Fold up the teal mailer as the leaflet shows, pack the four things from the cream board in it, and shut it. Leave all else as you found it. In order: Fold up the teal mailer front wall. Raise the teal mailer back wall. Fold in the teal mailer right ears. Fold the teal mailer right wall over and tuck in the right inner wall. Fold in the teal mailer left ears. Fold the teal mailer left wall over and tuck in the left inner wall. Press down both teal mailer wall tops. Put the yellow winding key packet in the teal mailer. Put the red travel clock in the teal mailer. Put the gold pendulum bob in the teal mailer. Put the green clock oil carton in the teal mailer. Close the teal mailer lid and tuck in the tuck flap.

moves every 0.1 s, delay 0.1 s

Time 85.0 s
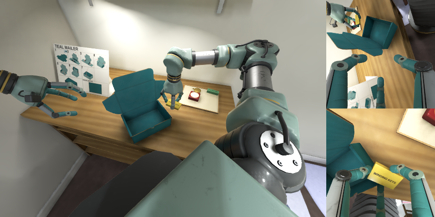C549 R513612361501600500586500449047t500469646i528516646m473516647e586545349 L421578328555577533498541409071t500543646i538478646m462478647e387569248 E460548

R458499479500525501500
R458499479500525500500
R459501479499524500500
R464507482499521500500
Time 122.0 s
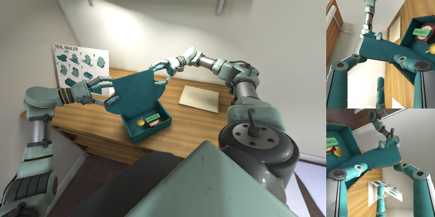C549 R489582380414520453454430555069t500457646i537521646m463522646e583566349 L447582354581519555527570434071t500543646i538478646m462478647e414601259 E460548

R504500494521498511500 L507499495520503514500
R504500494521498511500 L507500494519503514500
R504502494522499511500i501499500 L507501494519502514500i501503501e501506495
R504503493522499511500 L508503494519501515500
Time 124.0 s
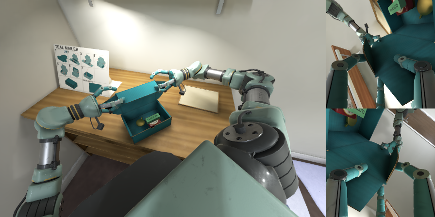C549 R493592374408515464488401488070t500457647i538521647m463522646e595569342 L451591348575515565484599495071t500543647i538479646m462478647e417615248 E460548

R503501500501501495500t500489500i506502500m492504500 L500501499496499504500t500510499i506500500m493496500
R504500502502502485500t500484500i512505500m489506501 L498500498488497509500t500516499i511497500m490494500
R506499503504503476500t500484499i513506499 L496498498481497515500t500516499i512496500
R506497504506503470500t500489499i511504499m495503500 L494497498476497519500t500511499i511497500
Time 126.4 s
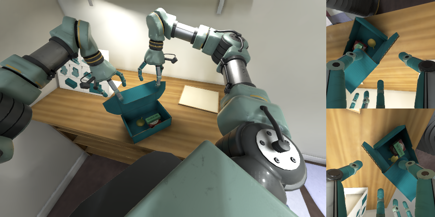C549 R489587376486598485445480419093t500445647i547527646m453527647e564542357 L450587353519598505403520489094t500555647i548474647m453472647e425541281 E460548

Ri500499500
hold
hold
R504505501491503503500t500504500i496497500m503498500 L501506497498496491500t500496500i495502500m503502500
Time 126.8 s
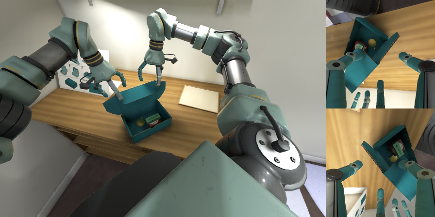C549 R489587377486598485446479418093t500445647i547527646m453527647e564543357 L450587353520598506403520490093t500555647i548474646m453472647e424542281 E460548

R507509501483507505500t500512500i489494500m510494500 L500510495497492483500t500488500i489505500m510506500
R509513501480512504500m510494500 L498513492494486480500i489505500
R510513501482515500500t500511500i489494500m510494500 L498513491492483484500t500488500i489505500m510506500
R510511500486518496500t500512500i502501500m510494500 L499511490490481489500t500488500i501499500m510506500
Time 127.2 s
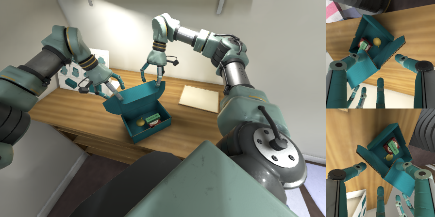C549 R490590377480593470440464428074t500456647i540523646m461522647e564546357 L450589351535593504409535480074t500544647i540478646m461477647e421546280 E460548

R510509498489520493500t500502499i497498499m503498499e489506503 L500510490489479493500t500498499i497501499m503502499e496517498
R510510498488521493500t500502499i493496499m504498499e491508502 L500510490488479493500t500499499i493504499m504503498e497518499
R509510498487521494500t500504499i487492499m507496499e490510503 L501511491488479491500t500496499i487507499m507504498
R509511498485519497500m507496499 L501511491489481488500
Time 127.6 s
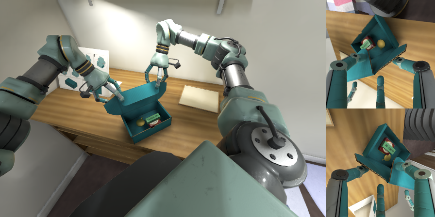C549 R493593376479590461424460449063t500463646i539522646m468519646e565548357 L449592348544590502420540455063t500537645i539479646m468482646e417552278 E460548

R507510496484516500500 L502511492492484486500
R506509495483513504500t500504500i489495498m504498499 L504509493496487483500t500497500i490505498m504502500
R504508494482511508500i490495498m503498499 L506508494499489480500t500497500i491504498m503502500
R501506493481508512500t500504499i489495497m504498499 L508506496501491478500t500496500i490505498m504502500
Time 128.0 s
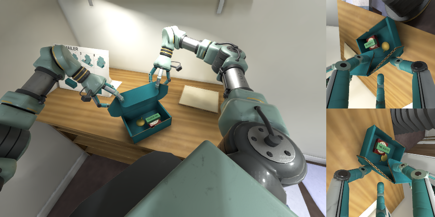C549 R495595375471582450417453472050t500468645i533518647m474515645e567552357 L450595346557582504437547439050t500532645i532482646m474485645e413560276 E460548

R499506493481506513500t500505499i488494497m505497499 L509505498502494477500t500495500i489505498m505503499
R497504494482502514500t500506499i488494497m506497499 L510504500504498478500t500494499i489506497m506503498
R495504494485499515500t500507499i489494497m506497498 L510504502506501480500t500494499i491505498
R494503495486498514500t500506499i491495498 L510503503505501482500t500498500i497501500m500500501
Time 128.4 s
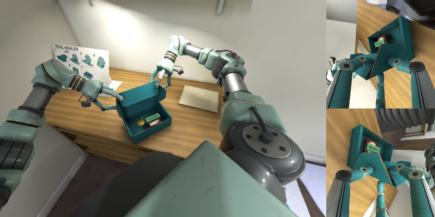C549 R494596373458565437423438488038t500471645i525515645m480512644e568558356 L452596346575565510454562437036t500528645i524486645m480488644e410571272 E460548

R494503496488499512500t500503500i497498500m499500501 L509502503504501484500
Ri499500501 Li500499501m499499501
R496501496496500504500 L507501500502500494500i500499500
Rt500500501i499502501m498502501 Lt500501501i501499500m498499500
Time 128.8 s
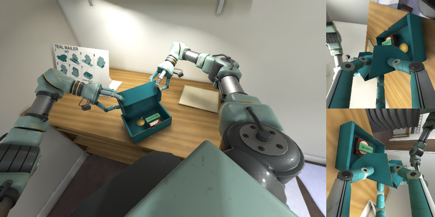C549 R493596372452551429430428496034t500474645i523512645m480511644e566562356 L453596347585552511464571439036t500527645i523487645m479488645e412577271 E460548

Rt500499501i500501500m497502501 Lt500502501i502499500m497498501
Rt500498501i501502500m497502501 Lt500502501i503498501m496498501
Ri502502500m497502501 Lt500502501
R500502494503499502500t500498501i502502501m497502501 L509502497503502502500t500505502i504498501m495497501
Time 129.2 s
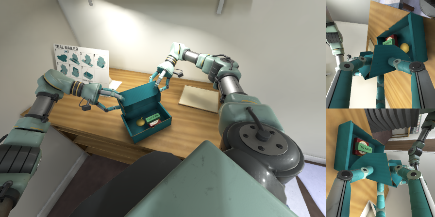C549 R493596372451551429431428496039t500472646i524514645m477513645e565562357 L453595347585551512465572440041t500529645i525486646m476486646e411577271 E460548

R503504488510497503500 L513504493507503508500t500506502i503498501
R504504488511497503500t500495501i503502501m495503501 L513504492507503508500
Rt500495501i503502501 Lt500504501
R501502495t500495501
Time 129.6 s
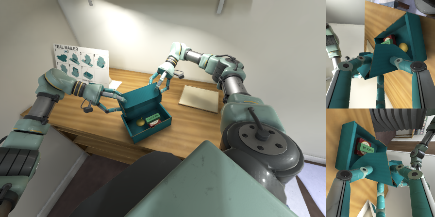C549 R493596370452556432432428488047t500469646i528516647m474515646e570562355 L455596346582556512459572445050t500533646i529484647m472484646e410579269 E460548

Rt500496501i500501500 Lt500502501
L505501500501500500500
Ri498500499 Lt500500501
Rt500499501 Li497501499
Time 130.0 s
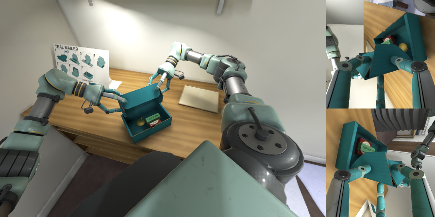C549 R494597369452556433432427487053t500465647i531517647m472516647e571562355 L455596345582556513458573445052t500535647i530483647m472484646e410579269 E460548

Ri497500500
R502500499500500500500t500500501 L502500499500500500500t500499500
Ri496499499
Rt500501500i496499499 Lt500498500i497501500
hold
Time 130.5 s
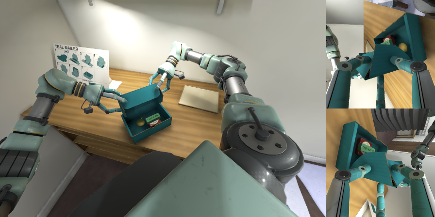C549 R494597369452557433432428487052t500465647i530518647m471516647e571562355 L455596345582556513458572445052t500535647i530483647m472484646e410579269 E460548

Ri496498499 Lt500498500i496502499
L504500499
R499501496501500501500t500501499i496497499 L505501498502500501500i496503499
R498502492504499502500t500502499 L508502497504501503500
R500504486509498503500i496497499 L511503493507502508500
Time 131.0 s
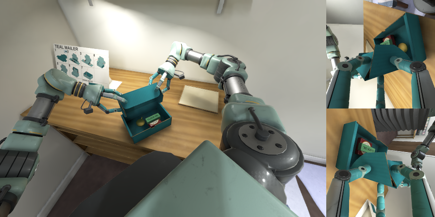C549 R494597369452557433432428487052t500466647i529517646m471516647e571562355 L455596345581557513458573446051t500534647i529482647m472484646e410580268 E460548

R504506481516497504500 L515505488511503513500
R508508479520496506500 L517508484514504516500t500498499i497503499
R509510478522496507500t500503500i496498500 L518511483516504517500t500497499
R509513478522496509500 L517513483517504516500
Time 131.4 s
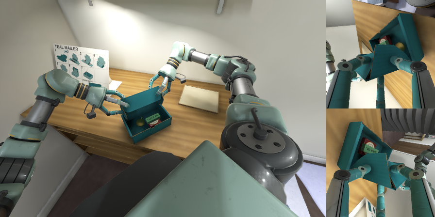C549 R495599364452566442436428472051t500466646i529516646m471516647e578562352 L458598341573566518446572456051t500535647i529484646m472484646e407582265 E460548

R509514479521496509500i496499500 L516515483518504515500i497502500
R508516480521496510500t500504500 L515516484518504515500t500496499
R508517481521496509500 L515517485518504516500
R507517483522496508500 L514517487517504517500
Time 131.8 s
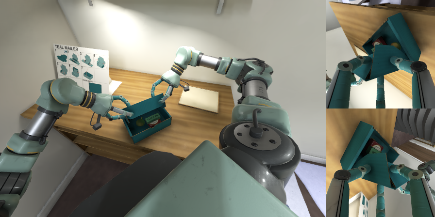C549 R498603359447574458444432452051t500466647i529516647m471516647e590561347 L462603336562573529432568472050t500534646i529484647m472484646e403587260 E460548

R505518483522496507500t500505500 L514517488516505517500t500496500
R504517485523496506500 L513517490515505518500
R503517485523495504500 L513516491514505519500
R502516487523495502500 L512515493512505520500t500495499i497501500
